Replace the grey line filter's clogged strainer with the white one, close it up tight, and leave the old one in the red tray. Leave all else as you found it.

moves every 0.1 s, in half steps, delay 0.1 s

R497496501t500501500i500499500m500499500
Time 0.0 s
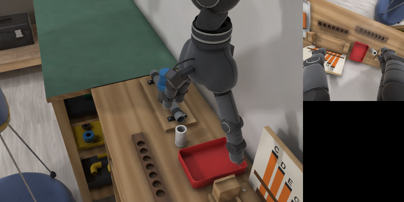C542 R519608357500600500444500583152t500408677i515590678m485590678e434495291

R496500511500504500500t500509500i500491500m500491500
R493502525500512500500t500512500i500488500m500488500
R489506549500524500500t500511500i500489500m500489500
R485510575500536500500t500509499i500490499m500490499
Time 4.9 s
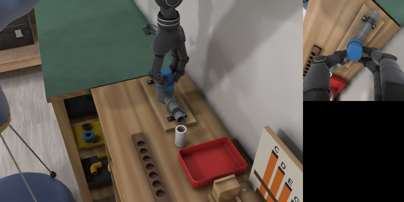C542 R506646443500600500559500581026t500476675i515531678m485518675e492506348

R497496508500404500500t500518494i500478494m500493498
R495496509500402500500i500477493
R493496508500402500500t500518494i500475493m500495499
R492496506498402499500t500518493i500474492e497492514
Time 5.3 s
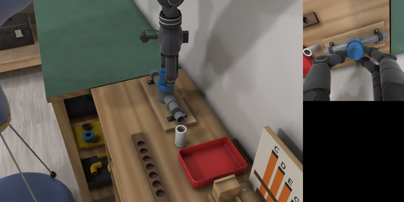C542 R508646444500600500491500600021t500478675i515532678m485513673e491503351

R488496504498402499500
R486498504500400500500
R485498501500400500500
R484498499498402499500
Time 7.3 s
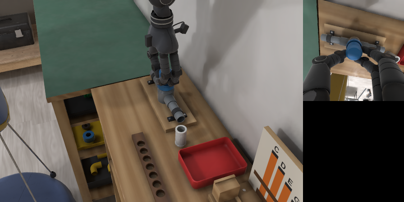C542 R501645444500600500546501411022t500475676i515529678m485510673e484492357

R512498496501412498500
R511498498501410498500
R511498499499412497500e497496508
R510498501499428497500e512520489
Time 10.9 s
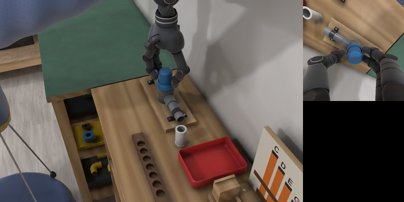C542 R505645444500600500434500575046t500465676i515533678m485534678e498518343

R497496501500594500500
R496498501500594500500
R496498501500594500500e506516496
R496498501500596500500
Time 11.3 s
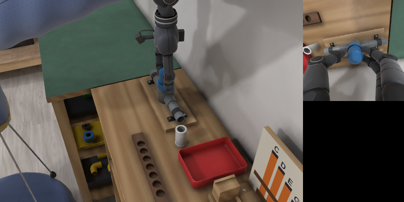C542 R505645444501600500500500600046t500465676i515533678m485534678e499520342

R496498499500582500500
R498496499500560500500e504514495
R497496501500534500500t500507500i500492500m500493500
R497498501500504500500t500511500i500488500m500489500
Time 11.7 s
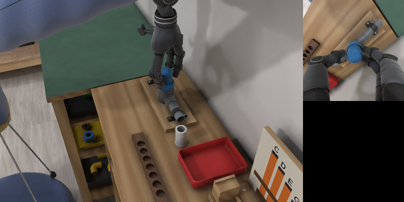C542 R504645444501600500552500585046t500465676i515533678m485534678e500522342

R497496501500480500500t500511500i500488499m500489500
R496496501500460500500t500499500i500498499m500501500
R496498499500440500500t500506497i500493497m500498498e499502497
R496498499500418500500t500515494i500486495m500491496
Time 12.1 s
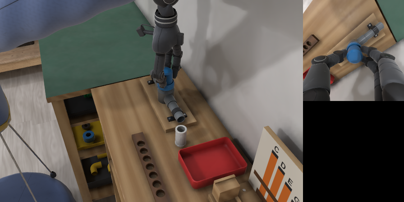C542 R504645444500600500535500594034t500472677i515529679m485527678e500521342

R498496499500406500500t500520492i500482494m500485495e498498499
R498496499498402499500t500517493i500482494
R498496499498402499500t500520493i500479494m500482495e499494502
R496496499500402500500t500519493
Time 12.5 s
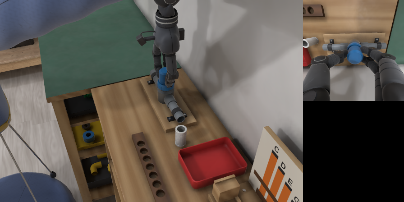C542 R505645444500600500467500594030t500475675i515528678m485527677e499520343

R496496499500402500500
R494496498499402497500i500479493e498492506
R494496498499400497500
R495496496498400499500
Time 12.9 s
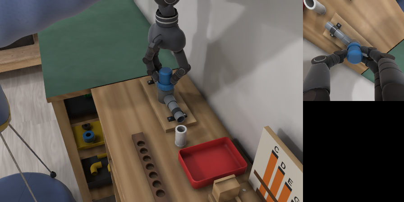C542 R505645445500600501412500548030t500474676i515527678m485526678e498517343

R495496496498402499500e496494505
R495496496498402499500
R496496494498404499500
R496496494499402497500e497492501
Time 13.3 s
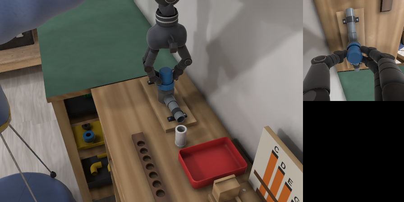C542 R505645445500600500403500477030t500474676i515527678m485526678e497515345

R496496494499402497500
R498496493500402500500t500522492i500482494m500485495
R498496493500402500500e496494501
R500496494499400497500
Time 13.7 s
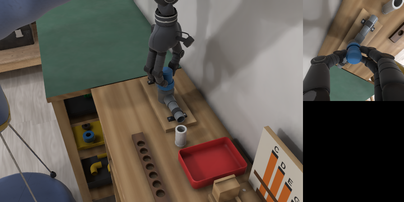C542 R504645445499600500443500418030t500472676i515526678m485525678e496512346

R499496496499402497500e497492503
R499496496499402497500
R499496496500404500500
R499496496500402500500e496494501
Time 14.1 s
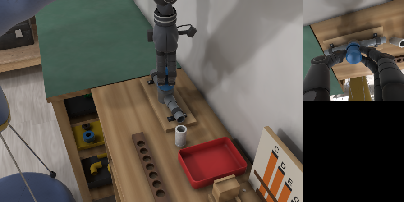C542 R504645445500600500513500401030t500472676i515525678m485524677e494509348

R499496496501402498500
R499496496501402498500
R499496496498402499500e496492505
R499496497498402499500
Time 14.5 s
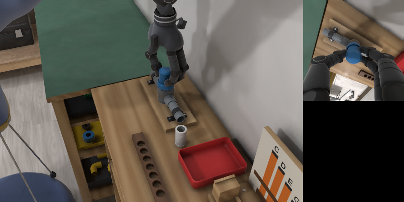C542 R504645445500600500576500435030t500472676i515525678m485524677e493506348

R499496497500406500500
R499496497500422500500
R499498497500446500500
R499498497500472500500
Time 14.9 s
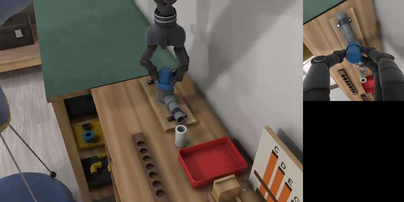C542 R504645445500600500600500492030t500472676i515526678m485524677e491503350

hold
R499498497500498500500
hold
hold
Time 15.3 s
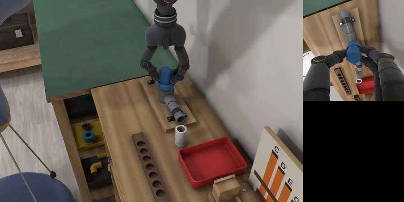C542 R504645445500600500600500500030t500472676i515526678m485524677e491503350

R498498499498506499500t500518494i500487496m500490497e508510496
R497498501498512499500t500506498i500496499m500496499e508510496
R497498501500522500500t500499500i500501500m500501500
R498498499500534500500t500498500i500502500m500502500e510516491
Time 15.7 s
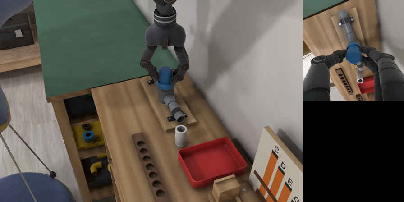C542 R504645445500600500600500493031t500472676i515526678m485525678e491504350

R498498499500558500500t500497500i500503500m500503500e516528484
R497498501500582500500t500496500i500504500m500504500
R499498504500594500500t500494500i500506500m500506500e511522491
R499496504500596500500t500495500m500505500
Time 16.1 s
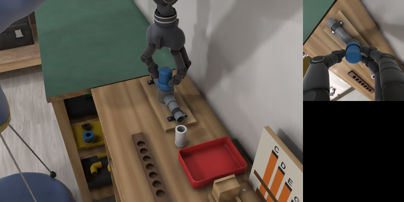C542 R504645445500600500585500447039t500467677i515530679m485528678e493507348

R497496501500594500500t500498500m500504500e510520491
R497496501500596500500
R498498499500594500500t500501500
R498498499498594499500t500501500e509518492
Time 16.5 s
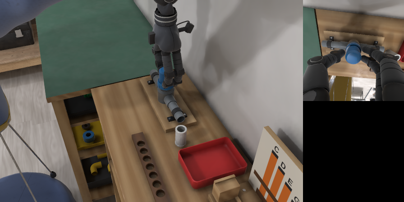C542 R504645445500600500528500404047t500464677i515534679m485533678e495510347

R497496501498596499500
R499498502500596500500
R498498499500596500500e508518490
R498498499500594500500
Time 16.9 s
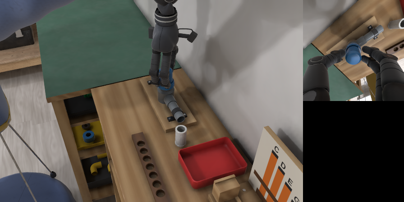C542 R505645445500600500458500409046t500465677i515534679m485533678e496512346

R498496499500594500500
R498496499500596500500e507518492
R497498501500596500500
R498498499500594500500e507518492
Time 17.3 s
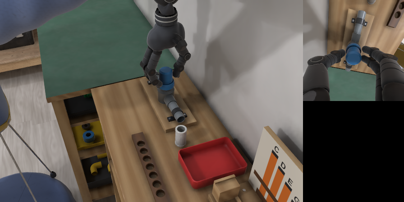C542 R505645444500600500408500460046t500465677i515534679m485533678e497515344

R497496501500594500500
R496498499500594500500e506516494
R496498499500594500500
R498498499500596500500e507518492
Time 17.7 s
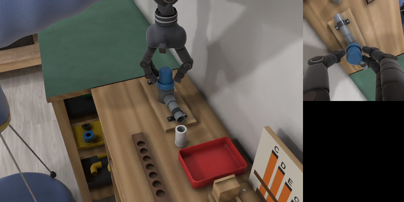C542 R505645444500600500405500530046t500465677i515534679m485533678e498518343

R497496501500596500500
R496496501500594500500e506516494
R496498501500594500500
R498498499499596502500e506518494
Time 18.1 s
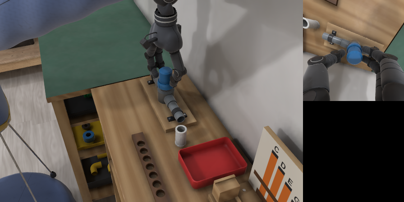C542 R504645444501600500448500586046t500465677i515534679m485533678e499520342

R498496499499596502500
R496496501500596500500
R496498501500594500500e505516491
R496498501500582500500
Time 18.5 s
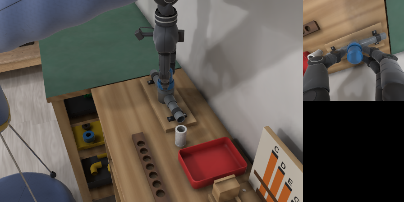C542 R504645444500600500518500598046t500465677i515534679m485533678e500521342

R497498501500560500500e498496499
R497496501500532500500t500507500i500491499m500493500
R497496501500504500500t500512500i500487499m500489500
R497498501500480500500t500512500m500489500
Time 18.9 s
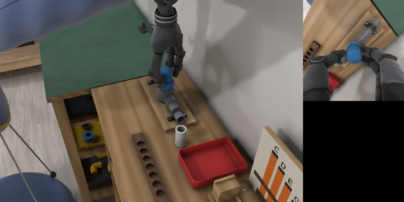C542 R504645444500600500553500585040t500468677i515530678m485530678e500521342

R498498499500460500500t500502499i500498499m500499499
R496496499501440498500t500509496i500492497m500495498
R496498499501420498500t500518492i500485494m500488495e498500499
R498496499500408500500t500520492i500482494m500485495
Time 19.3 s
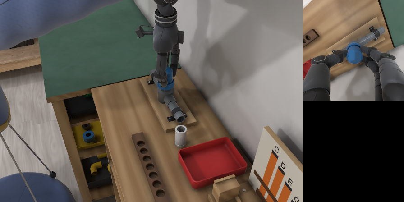C542 R504645444500600500520500598032t500473676i515528678m485527678e499520342

R497496501498402499500t500521492i500480494m500482495e499496502
R496496501498402499500
R496496501498402499500
R496496499498402499500m500483494e499494504
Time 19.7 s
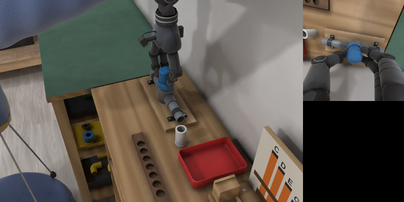C542 R505645445500600500450500586030t500474676i515527678m485526678e498518343

R496496499498404499500
R494496498498402499500
R494496498499402497500e497492503
R494496498499402497500
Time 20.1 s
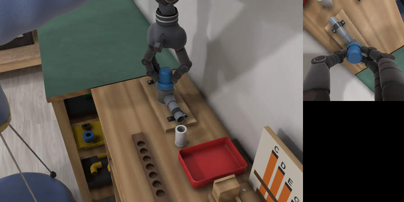C542 R505645445500600500405500531030t500473676i515527678m485526678e497516344

R495496496498402499500
R495496496498402499500e497492503
R497496497501402498500
R497496497501402498500
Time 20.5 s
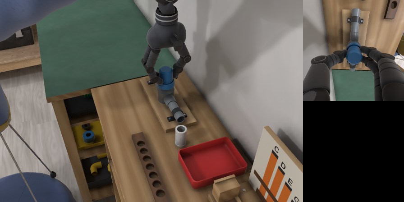C542 R505644445500600500409500459030t500473676i515527678m485525677e496513346

R498496495501404498500e496492501
R497496497499404497500
R498496495501402498500e496494501
R499496497501402498500
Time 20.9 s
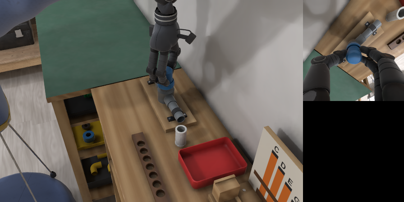C542 R504644445500600500460500409030t500473676i515526678m485525677e495510347

R499496496501404498500e496496499
R499496497500404500500
R499496497500402500500
R499496497501402498500e494494498
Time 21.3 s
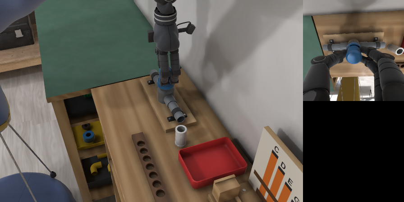C542 R504644445500600500530500405030t500472676i515526678m485525677e494507349

R499496497501402498500
R499496497500404500500
R499496497500402500500e496494501
R499496497500406500500
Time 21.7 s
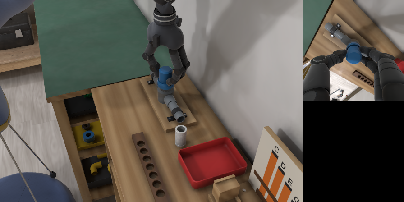C542 R504644445501600500586499450030t500472676i515526678m485525677e492504350

R499496497500424500500
R498496499500446500500
R498496499500470500500
hold
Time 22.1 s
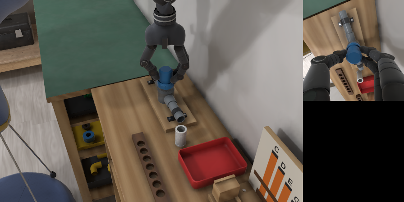C542 R504644445501600500600499498030t500472676i515526678m485525677e490502351

hold
R498496499499506502500t500517494i500486495m500489496
R498496499499514502500t500506498i500495499m500496499
R498496499500522500500t500499500i500501500m500501500e508512494
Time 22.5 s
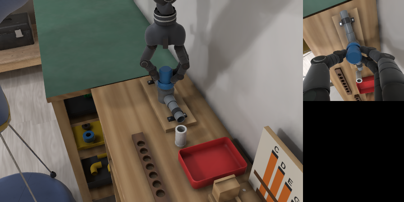C542 R504644445500600500600500497031t500472676i515526678m485525677e490502351

R497496501500534500500t500498500i500502500m500502500e512522489
R497498501500560500500t500497500i500504500m500504500e518532485
R497498501500582500500t500497500i500505500m500504500
R497498501500594500500t500495500i500506500m500506500e511522491
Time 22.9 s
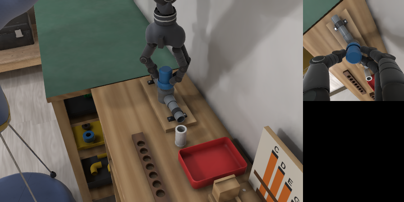C542 R504644445500600500593500463037t500469676i515529678m485528677e492505349

R497496503500596500500i500504500
R497496501500594500500t500498500e509520492
R499496502500594500500
R500498500500594500500
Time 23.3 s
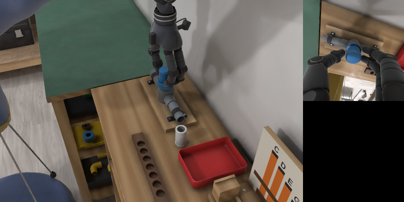C542 R504644445500600500545500411046t500465676i515533678m485532678e494508347

R498498499500596500500m500501501e511520493
R497498501500596500500
R497498501500596500500
R498496499500596500500e507518492
